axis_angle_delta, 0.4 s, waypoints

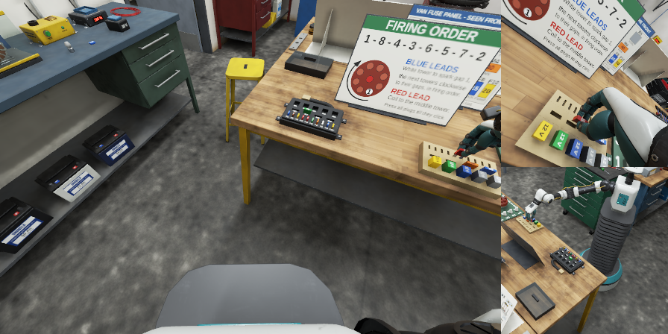R 482 -670 78, 0 0 -100, 87 -49 0, 4, tips 15 37 125, 23 57 126, 7 56 126, -10 42 56, -22 42 51. Base. Camera 101 -7 531, 59 0 -81, -1 -100 0

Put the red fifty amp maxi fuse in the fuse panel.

position: 4.0 6.2 2.5; rotation: 0.98 0.07 0.17 0.1; gripper: 0.0; thumb: 0.1 1.3 -0.5; index: -0.1 -0.6 -0.2; middle: -0.1 -0.8 -0.4; ring: 0.0 0.0 0.0; little: 0.1 0.0 0.0
base: 0.0 0.0 0.0
